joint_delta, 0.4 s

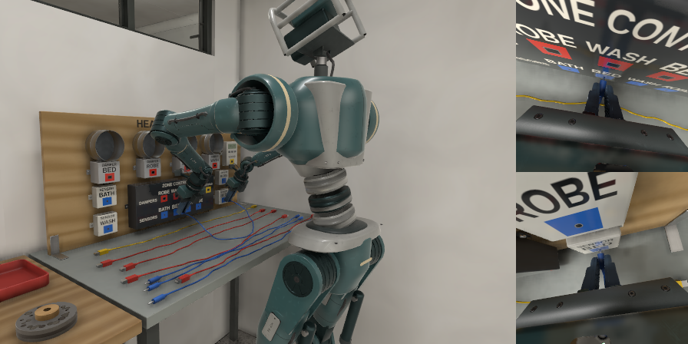R joints 81 26 -116 54 -95 31 -152, 684 -223 859, 53 11 -84, 19 -98 -1, 11. L joints 84 13 -119 74 -126 56 -86, 604 85 865, 53 10 -84, 18 -98 0, 11. Torso joints 454. Base. Camera -494 762 1188, 70 -70 -13, -71 -71 2

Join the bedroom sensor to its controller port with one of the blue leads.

R490488512470517498473489 L496496501482504491488489 B500500500
